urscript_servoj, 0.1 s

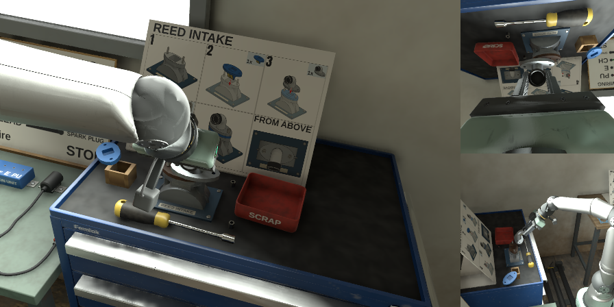R joints 19 -4 -35 113 41 52 104, 390 -305 153, 67 0 -74, -1 100 0, 34. Torso joints 431. Camera -94 -447 522, 81 13 -57, 23 -97 11
servoj([0.3401, -0.0764, -0.6143, 1.9721, 0.7108, 0.9044, 1.8120])
rq_move(177)
set_torso([0.431])

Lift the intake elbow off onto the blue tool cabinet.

servoj([0.3976, 0.0103, -0.6982, 1.9532, 0.8114, 0.9733, 1.6357])
rq_move(200)
